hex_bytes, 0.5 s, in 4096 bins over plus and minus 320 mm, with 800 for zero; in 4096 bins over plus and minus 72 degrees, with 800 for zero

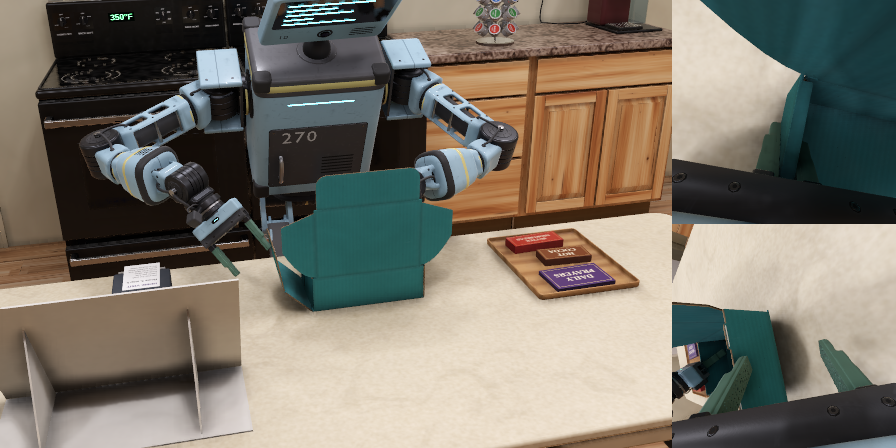R -201 712 1443, 62 73 -28, -78 60 -16, 78. L 158 796 1488, 9 91 -41, -98 0 -21, 10. Base. Camera 1559, -1 40 91, 100 3 0

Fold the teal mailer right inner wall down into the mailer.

7EE73287489583783C49F800800800800800800EBF800800800
